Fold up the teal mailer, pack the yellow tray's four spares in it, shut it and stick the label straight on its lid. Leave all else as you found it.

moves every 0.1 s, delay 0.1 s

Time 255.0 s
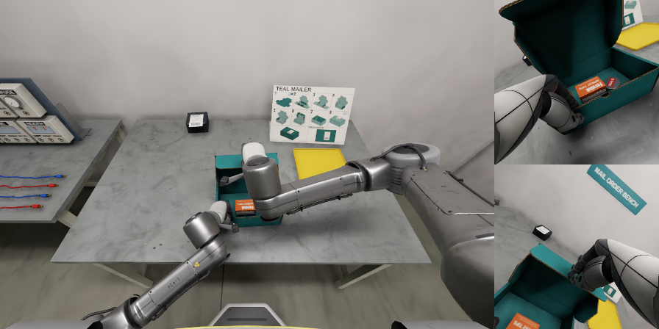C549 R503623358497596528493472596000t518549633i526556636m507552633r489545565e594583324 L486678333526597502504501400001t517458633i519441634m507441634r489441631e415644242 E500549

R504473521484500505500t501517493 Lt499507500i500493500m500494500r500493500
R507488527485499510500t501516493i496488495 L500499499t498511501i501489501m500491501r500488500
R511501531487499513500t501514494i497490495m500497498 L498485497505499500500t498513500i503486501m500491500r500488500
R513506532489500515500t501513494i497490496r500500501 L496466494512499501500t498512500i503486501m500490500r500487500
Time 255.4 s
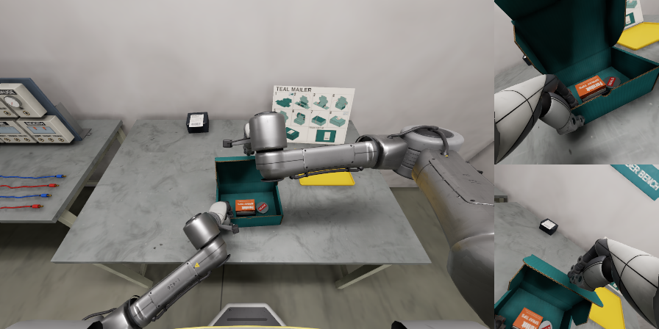C549 R504615367489599505494494600000t518549633i526556636m506552633r489545564e601576323 L486678333526597502505501400017t516466634i520433635m507432635r489432631e415644241 E500549

R513509531490501516500t502517492i496488495m500495497 L492454494511501501500t498512500i502486500m500490500r500489500e488496496
R513511530491501516500t502522490i495486494m500493496r500501500 L488449497504503500500t498510501i503489501m500488501r500490500e482493515
R511516528491501516500t502518492i496488495m500495497r500501497 L484448502497505500500i502494500
R510522523491502516500t502508497i499492497m500499500 L483448505492507500500
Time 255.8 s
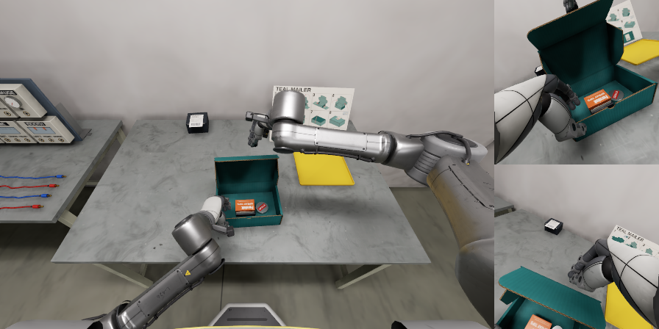C549 R508619380467594490494509599000t519550633i525557636m507551633r489545564e607579320 L482659332526596512503512401046t514480634i524417636m507419635r489418631e409642244 E500549

R509526517492503516500t500498500i500497499m499504502r500501497 L485447505490508501500t500501500i501500500
R509528513492504517500i500497499r500500499 L487446505490507502500
R509530510492504517500r500499502e504519488 L495446508491505503500e500481563
R508531509492504516500r500499503 L504448513493502504500e512479570
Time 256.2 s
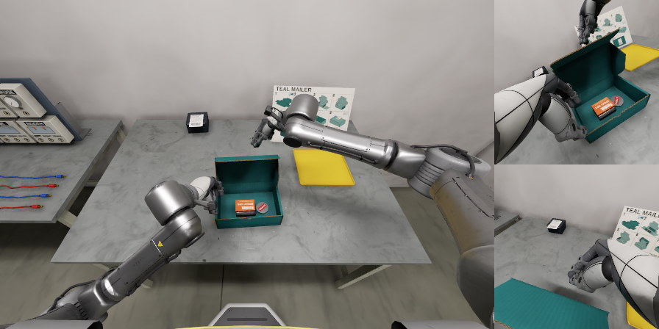C549 R511629387446581479494521598000t518547633i527557636m506553634r489546561e610587314 L476637334525597497493499400049t513482634i525416636m507416636r489416631e406636265 E500549

R507535508492504516500t500501499r500499503 L513450519494499506500
R506541507492505516500r500500502 L520453522495498507500e529470575
R504547503493505513500 L526460527496497507500e515452576
R499552498495504510500r500500501 L530471532497496508500e505440573
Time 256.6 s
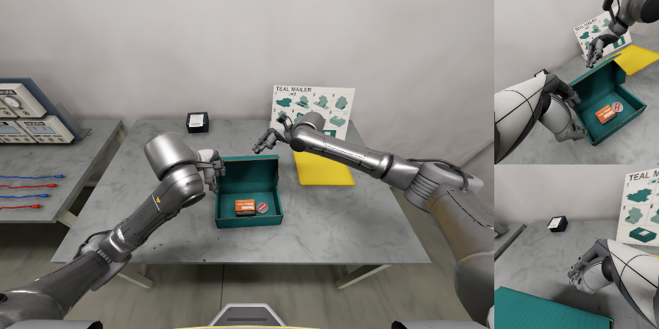C549 R512644390427563474493532595000t518547633i527557636m506554634r489545564e607596310 L482618342518598489495490401049t513482634i525416636m507416636r489416631e414622296 E500549

R495555494496503507500 L531487536497495508500e505440561
R494555491496503506500 L532502538498496508500e508446548
R492553488497503504500m501500500 L533511539499496507500e511450539
R490550483499502502500 L533514538499496506500e517451535
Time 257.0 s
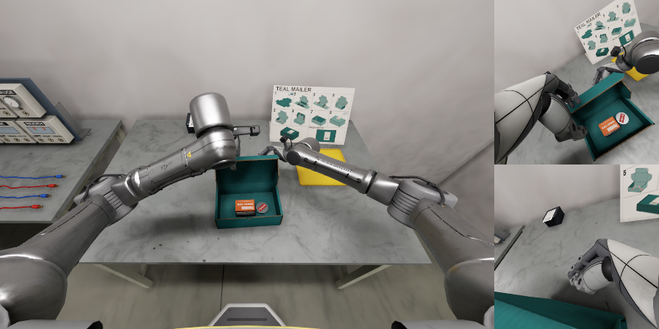C549 R510666388420553473493537592000t518547633i527556636m506554634r489545565e600607306 L495614357505599486502486401049t513482634i525416636m507416636r489416631e418599318 E500549

R492535483 L522510527499497504500e514465523
R497515486 L509504512e506485509
R499502491
R498498495
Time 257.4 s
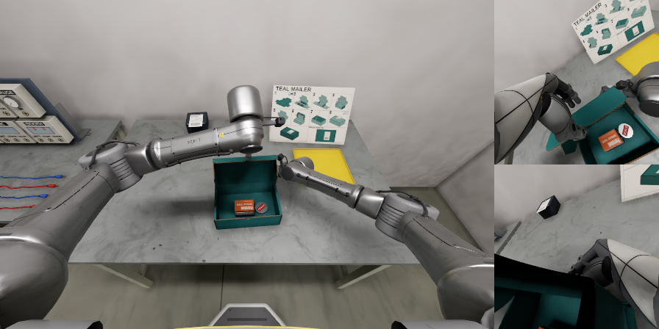C549 R508678382419552473493538592000t518547633i527556636m507554634r489545565e598612302 L503618367500599484507484402049t513482634i525416636m507416636r489416631e422589324 E500549

R498499497500500500500
L499500499
hold
hold
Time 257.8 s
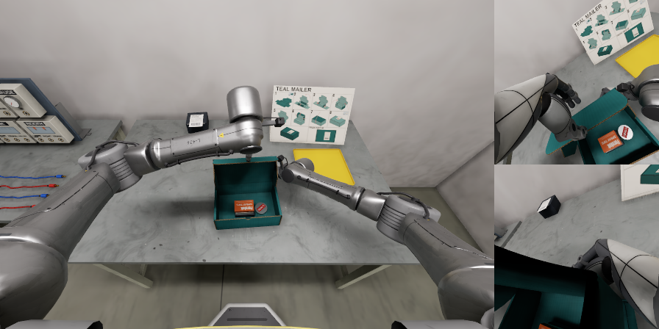C549 R508678382419551473493538592000t518547633i527556636m507554634r489545565e598613302 L503618367501599484507484401049t513482634i525416636m507416636r489416631e422590324 E500549

hold
R499498498
Ri499497499 L498499498
R499498498t500502500
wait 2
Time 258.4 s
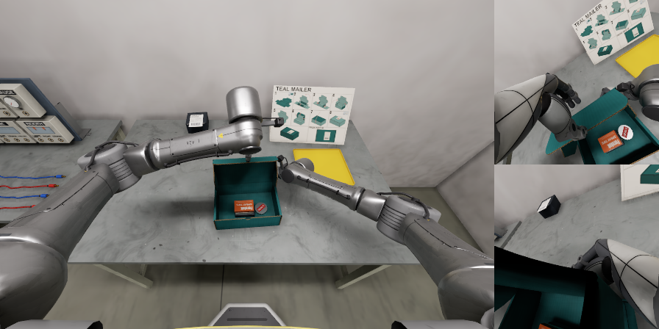C549 R507678382419551473493538592000t518547633i527556636m507554634r489545565e598613302 L503618367501599485506485401049t513482634i525416636m507416636r489416631e422590324 E500549

hold
R497499498 L496496506
R494499497500499499500 L492496512500499500500
L493507509
R497499499 L497519501
